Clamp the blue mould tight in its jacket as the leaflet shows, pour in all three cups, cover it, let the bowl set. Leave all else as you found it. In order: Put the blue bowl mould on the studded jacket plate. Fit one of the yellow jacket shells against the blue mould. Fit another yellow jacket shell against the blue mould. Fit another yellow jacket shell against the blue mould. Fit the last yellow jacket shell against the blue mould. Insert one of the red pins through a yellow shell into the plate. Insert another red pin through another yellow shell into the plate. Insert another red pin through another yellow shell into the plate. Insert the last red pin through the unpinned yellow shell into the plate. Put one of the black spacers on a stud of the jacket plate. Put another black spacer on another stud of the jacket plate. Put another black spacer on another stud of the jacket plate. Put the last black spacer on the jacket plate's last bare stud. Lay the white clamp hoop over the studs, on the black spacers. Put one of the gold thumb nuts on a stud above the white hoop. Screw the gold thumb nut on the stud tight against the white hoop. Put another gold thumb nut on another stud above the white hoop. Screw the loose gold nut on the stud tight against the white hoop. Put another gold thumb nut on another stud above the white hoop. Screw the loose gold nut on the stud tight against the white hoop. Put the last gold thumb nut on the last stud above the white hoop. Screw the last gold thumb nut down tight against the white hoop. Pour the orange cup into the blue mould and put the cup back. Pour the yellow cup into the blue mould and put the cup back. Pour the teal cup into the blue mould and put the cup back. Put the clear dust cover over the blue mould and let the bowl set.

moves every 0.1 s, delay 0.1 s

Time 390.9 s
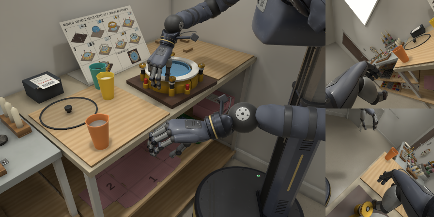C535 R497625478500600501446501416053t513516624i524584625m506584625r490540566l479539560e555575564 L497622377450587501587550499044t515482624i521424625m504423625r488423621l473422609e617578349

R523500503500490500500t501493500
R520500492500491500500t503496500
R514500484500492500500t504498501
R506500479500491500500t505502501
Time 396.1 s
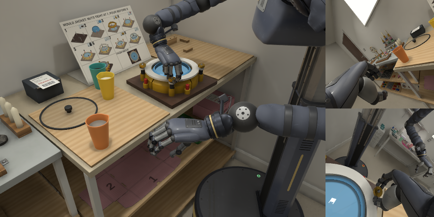C535 R507626486500600500564500423028t515525624i523567625m506567625r490540566l478539560e541568558 L498622378450587501587550499044t515482624i521424625m504423625r488423621l473422609e617579349

Rt500501500i500499500m500499500
Rt501513496i499494498m500495497r500500498l501500498
Rt502525492i498489496m500490495r500500497
Rt503531489i498486495m500486494l501500497
Rt503529489i498486495r500500497
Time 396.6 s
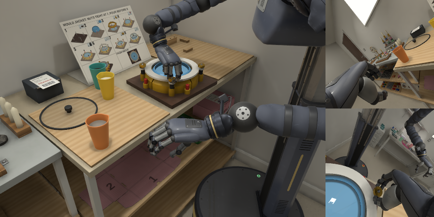C535 R507626486500600500564500423022t515527624i523564625m506564625r490540564l479539558e541568558 L498622378450587501587550499044t515482624i521424625m504423625r488423621l473422609e617579349

Rt501522493i499489497m499489496r500500497l501500497
Rt501523492i498488496r500500497
Rt501526491i498487496m499487495r500500497l500500498
Rt500520494i498490497m500490496r500500497l500500498
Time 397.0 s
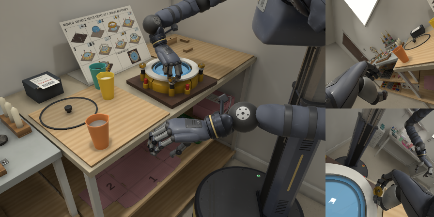C535 R507626486500600500564500423021t516528624i524564625m506564625r490540561l479539555e541568558 L498622378450587501587550499044t515482624i521424625m504423625r488423621l473422609e617579349

Rl500500498
Rr500501498l500501498
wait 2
Rr499501499l500501499
hold
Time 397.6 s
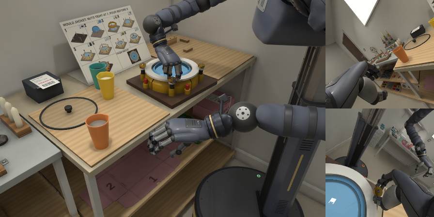C535 R507626486500600500564500423021t516528624i523564625m506564625r490541557l478541552e541568558 L498622378450587501587550499044t515482624i521424625m504423625r488423621l473422609e617579349

hold
R500500500500511500500r500502499l500501499
R500500500500522500500
R500500500500526500500e517499517
R499500500500525500500t503524492i499490496m499488495
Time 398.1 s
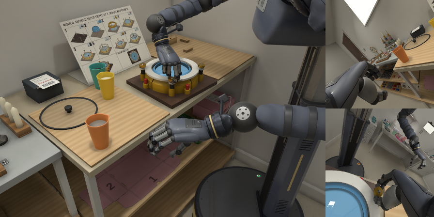C535 R507626486500600500546500411021t513528624i524563625m507564625r490543556l478542551e545568561 L498622378450586501586550499044t515482624i521424625m504423625r488423621l473422609e617579349

R499500499500516500500t506527490i498488496m499486494
Rt507529489i498488496m499484493
Rt508529489
Rt509529489
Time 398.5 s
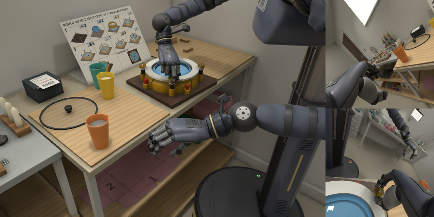C535 R507626486500600501529500404020t511528624i524562625m507565625r490543556l478542551e549568565 L498622378450586501586550499044t515482624i521424625m504423625r488423621l473422609e617578349

R498499499500501500500
R498499500500504500500
R499500500500508501500
R499500499500510501500
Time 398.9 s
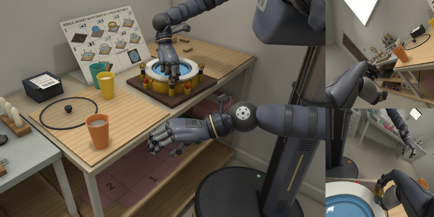C535 R507626486500600500525500403020t513529624i524562625m507565625r490543556l478542551e549568565 L498622378450586501586550499044t515482624i521424625m504423625r488423621l473422609e617579349

R498499499500510500500
R498499500500507500500t509529489
hold
hold
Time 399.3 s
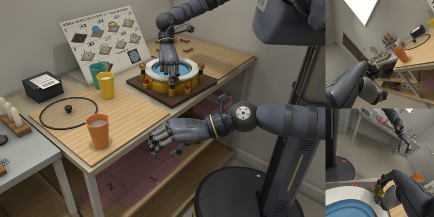C535 R507626486500600500514500401020t513529624i524562625m507565625r490543556l478542551e552568567 L498622378450586501586550499044t515482624i521424625m504423625r488423621l473422609e617579349

hold
R498500500500510500500
R498500500500519500500
R498499500500523500500
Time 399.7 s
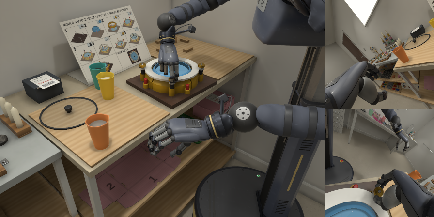C535 R507626486500600500505500400020t514528624i524561625m507565625r490543556l478542551e553568568 L498622378450586501586550499044t515482624i521424625m504423625r488423621l473422609e617578349

R498499500500522501500
R497500500500514501500t510529488m498483492
hold
hold
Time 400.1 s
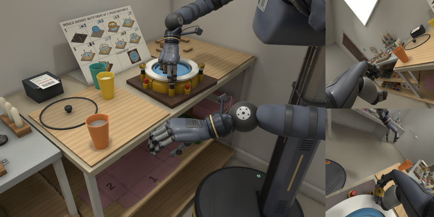C535 R507626485500600500481500402020t512528624i524560625m507566625r490543556l478542551e558569571 L498622378450586501586550499044t515482624i521424625m504423625r488423621l473422609e617579349

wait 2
R498499500
hold
R498499500500501500500t511529489i497488496m500483493
R500500500500500500500
hold
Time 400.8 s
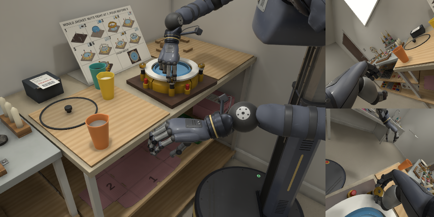C535 R507626486500600500480500402019t514529624i525561625m505565625r490543556l478542551e558569571 L498622378450586501586550499044t515482624i521424625m504423625r488423621l473422609e617579349

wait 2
Rt510526490m500485493
Rt505512497i498495499m500493498
Rt500499500i500501500m500501500
Rt500498500i500502500m500502500
